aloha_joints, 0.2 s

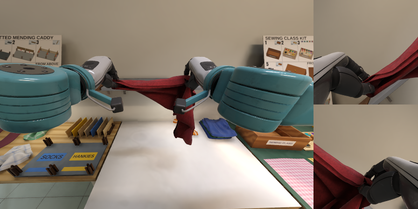R joints 114 37 -74 134 28 -100 81, 508 -106 1270, 77 1 -64, 64 2 77, 0, tips 22 51 119, 21 74 126, 5 43 108. L joints 150 41 -111 136 39 -83 104, 506 139 1272, 77 1 -64, -64 -1 -77, 0, tips 16 -42 125, 22 -53 126, 3 -46 125. Torso joints 284. Base. Head 0 28. Camera 169 0 1368, 89 0 -46, 0 -100 0
[2.621, 0.723, -1.942, 2.376, 0.683, -1.446, 1.819, 0.00, 0.016, -0.042, 0.125, 0.022, -0.053, 0.126, 0.003, -0.046, 0.125, 1.986, 0.639, -1.293, 2.334, 0.487, -1.750, 1.418, 0.00, 0.022, 0.051, 0.119, 0.021, 0.074, 0.126, 0.005, 0.043, 0.108, 0.284, 0.000, 0.000, 0.000, -0.001, 0.480]

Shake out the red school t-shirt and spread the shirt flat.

[2.621, 0.723, -1.943, 2.376, 0.683, -1.446, 1.818, 0.00, 0.019, -0.074, 0.109, 0.019, -0.030, 0.115, 0.005, -0.036, 0.119, 1.986, 0.639, -1.293, 2.334, 0.487, -1.750, 1.418, 0.00, 0.017, 0.058, 0.116, 0.021, 0.073, 0.126, 0.005, 0.036, 0.101, 0.284, 0.000, 0.000, 0.000, -0.001, 0.481]
